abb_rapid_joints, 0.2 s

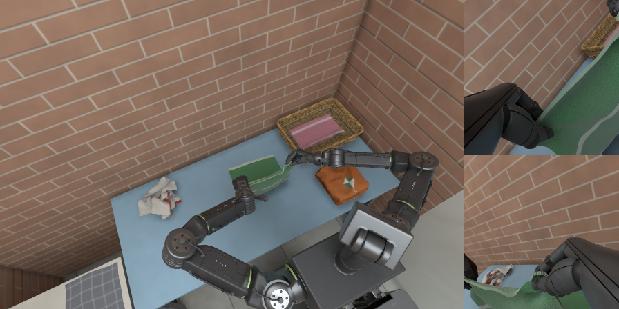R joints 77 69 -94 121 55 -6 91, 495 -109 289, 1 90 -44, 99 4 10, 0, tips 11 35 105, 18 42 105, 4 43 107, -11 39 103, -23 40 92. L joints 117 46 -126 130 39 -54 92, 496 109 263, 20 -6 -98, -94 26 -21, 0, tips 12 -29 105, 18 -39 105, 6 -42 107, -10 -38 102, -24 -40 92. Torso joints 779. Base. Camera 41 291 1328, 50 -16 -85, -42 -91 -7
T_ROB_R: MoveAbsJ [77.3,69.1,-94.1,121.1,55.4,-6.4,91.5], vmax, fine, tool0;
T_ROB_R: g_MoveTo 0.0;
T_ROB_R: Set_thumb [11.1,35.0,104.9];
T_ROB_R: Set_index [17.7,41.8,105.4];
T_ROB_R: Set_middle [4.2,43.4,106.6];
T_ROB_R: Set_ring [-10.8,38.6,102.6];
T_ROB_R: Set_little [-22.7,40.0,92.1];
T_ROB_L: MoveAbsJ [116.7,45.5,-125.9,130.2,38.6,-54.1,92.4], vmax, fine, tool0;
T_ROB_L: g_MoveTo 0.0;
T_ROB_L: Set_thumb [12.2,-28.9,104.7];
T_ROB_L: Set_index [17.9,-39.3,104.5];
T_ROB_L: Set_middle [5.9,-42.1,107.2];
T_ROB_L: Set_ring [-10.4,-38.3,102.4];
T_ROB_L: Set_little [-23.5,-39.9,92.1];
Set_torso [779.2];
Set_base [0.0,0.0,0.0];

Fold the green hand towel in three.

T_ROB_R: MoveAbsJ [75.8,71.5,-97.4,125.8,56.9,-9.6,91.6], vmax, fine, tool0;
T_ROB_R: Set_thumb [15.8,64.0,90.1];
T_ROB_R: Set_index [15.1,25.1,96.8];
T_ROB_R: Set_middle [4.2,33.5,101.3];
T_ROB_R: Set_ring [-10.7,38.7,102.4];
T_ROB_R: Set_little [-23.6,40.9,92.0];
T_ROB_L: MoveAbsJ [113.1,45.2,-125.6,132.7,43.7,-56.2,89.5], vmax, fine, tool0;
T_ROB_L: Set_thumb [16.1,-56.7,92.1];
T_ROB_L: Set_index [15.7,-26.0,97.7];
T_ROB_L: Set_middle [4.0,-30.6,101.0];
T_ROB_L: Set_ring [-10.6,-38.7,102.4];
T_ROB_L: Set_little [-23.4,-40.8,92.1];
Set_base [0.0,-0.3,0.0];
